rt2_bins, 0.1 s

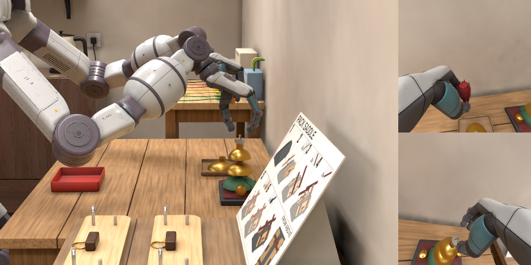R 828 -200 221, 11 -1 -99, 86 -50 10, 41, tips 21 27 153, 34 88 155, 9 88 154. L 856 113 254, 4 -40 -91, -100 -9 -1, 0, tips 22 -45 152, 24 -74 154, 9 -56 79. Base. Camera 492 -1942 590, 12 97 -22, 99 -12 0

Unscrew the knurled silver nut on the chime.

0 128 130 128 129 132 115 168 128 128 128 128 128 128 128 128 128 128 128 128 128 128 128 255 128 128 128 128 128 128 128 128 128 128 128 128
